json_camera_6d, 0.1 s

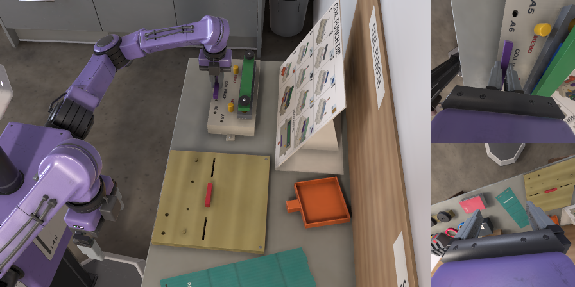R -205 159 882, 6 58 82, 23 -80 55, 94. L 5 -192 1485, 5 59 81, 99 6 -11, 13. Base. Camera 1148, -6 -59 -81
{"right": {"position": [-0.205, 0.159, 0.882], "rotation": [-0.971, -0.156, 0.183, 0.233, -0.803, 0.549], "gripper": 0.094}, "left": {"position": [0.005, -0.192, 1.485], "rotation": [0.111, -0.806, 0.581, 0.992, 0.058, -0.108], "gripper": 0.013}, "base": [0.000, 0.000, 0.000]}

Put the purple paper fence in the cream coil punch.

{"right": {"position": [-0.205, 0.159, 0.882], "rotation": [-0.971, -0.156, 0.183, 0.233, -0.803, 0.549], "gripper": 0.094}, "left": {"position": [0.005, -0.191, 1.485], "rotation": [0.110, -0.806, 0.581, 0.993, 0.058, -0.107], "gripper": 0.000}, "base": [0.000, 0.000, 0.000]}
